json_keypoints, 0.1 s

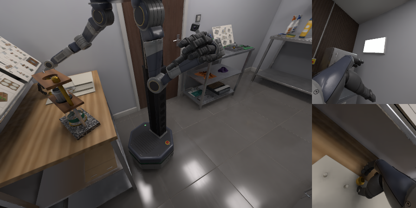R 550 -582 886, 1 -1 -100, 95 -32 1, 43, tips 14 18 125, 24 75 125, 7 76 125, -10 40 66, -21 39 60. L 240 476 1281, 92 -28 -26, -38 -63 -67, 96, tips 15 12 123, 21 -106 124, 4 -106 125, -13 -107 122, -28 -104 102. Base. Camera 497 667 1385, -53 -58 -62, -71 70 -5
{"right": {"points": [549.2, -581.4, 1005.9, 520.3, -572.0, 885.6, 579.9, -592.0, 886.1], "thumb": [14.4, 17.8, 124.6], "index": [23.6, 75.3, 125.5], "middle": [6.7, 75.8, 125.3], "ring": [-10.1, 40.5, 66.0], "little": [-21.4, 39.0, 59.6]}, "left": {"points": [129.0, 510.2, 1311.6, 217.8, 439.7, 1241.6, 262.0, 513.0, 1319.9], "thumb": [15.0, 12.0, 123.1], "index": [21.1, -105.7, 124.2], "middle": [4.0, -106.2, 125.3], "ring": [-12.5, -106.9, 121.5], "little": [-28.1, -104.4, 102.2]}, "base": [0.0, 0.0, 0.000]}

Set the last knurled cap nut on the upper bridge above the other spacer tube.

{"right": {"points": [549.0, -581.2, 995.8, 520.3, -572.0, 875.5, 579.4, -591.9, 876.1], "thumb": [13.8, 17.3, 124.5], "index": [23.7, 75.9, 125.3], "ring": [-10.5, 40.5, 65.4], "little": [-21.1, 39.1, 59.7]}, "left": {"points": [128.6, 510.1, 1311.8, 217.4, 439.6, 1241.7, 261.6, 512.9, 1320.0]}, "base": [-0.1, 0.0, 0.000]}
